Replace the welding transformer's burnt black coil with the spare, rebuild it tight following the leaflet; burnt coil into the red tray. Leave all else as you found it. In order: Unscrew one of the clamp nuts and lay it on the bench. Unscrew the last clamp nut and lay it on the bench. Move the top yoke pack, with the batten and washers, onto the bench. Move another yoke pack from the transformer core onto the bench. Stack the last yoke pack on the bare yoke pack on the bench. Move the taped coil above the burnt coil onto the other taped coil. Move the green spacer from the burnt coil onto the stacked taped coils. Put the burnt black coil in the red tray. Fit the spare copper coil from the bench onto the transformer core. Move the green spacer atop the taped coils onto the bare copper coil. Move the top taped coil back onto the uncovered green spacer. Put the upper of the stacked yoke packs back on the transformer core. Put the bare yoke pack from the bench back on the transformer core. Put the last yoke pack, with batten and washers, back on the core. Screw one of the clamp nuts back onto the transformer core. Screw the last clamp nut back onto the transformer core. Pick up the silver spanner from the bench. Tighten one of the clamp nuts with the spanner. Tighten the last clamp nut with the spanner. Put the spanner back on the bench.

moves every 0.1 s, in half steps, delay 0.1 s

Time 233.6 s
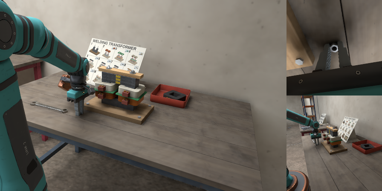C523 R432636482500600500463500407017

hold
R500484500
R502464500500498500500
R507434505500486500500
R514412511500470500500
R521390518500452500500
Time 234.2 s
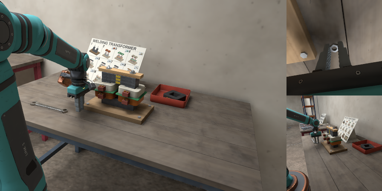C523 R433626483500600500471500404017

R528380523500440500500
R532372526500434500500
R536372529500432500500
R537372531500428500500
R541376534500426500500
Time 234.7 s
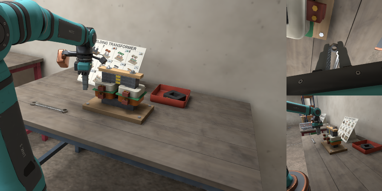C523 R439602488500600501515501401017

R548382541498422498500
R556390549498420498500
R569408559498416498500
R576432564500418500500
R574466562500430498500
